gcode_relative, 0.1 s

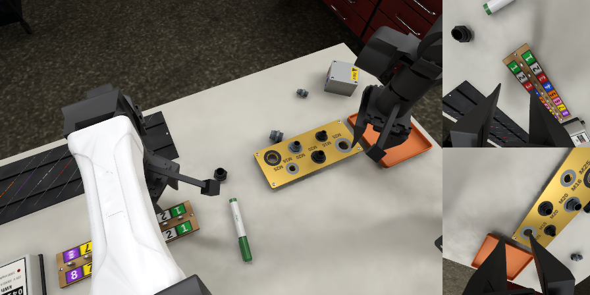R 320 -171 102, 1 0 -100, 82 57 1, 41. L 439 234 102, 1 5 -100, -56 82 3, 51. Camera 241 217 612, 42 -23 -88, -52 -85 -3

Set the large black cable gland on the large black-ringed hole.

T1 G91 G1 X-3.7 Y-3.2 Z-1.1 A-0.1 B0.2 C0.4 S40.9
T2 G91 G1 X4.7 Y-22.3 Z-3.1 A-0.3 B-0.7 C6.5 S51.0
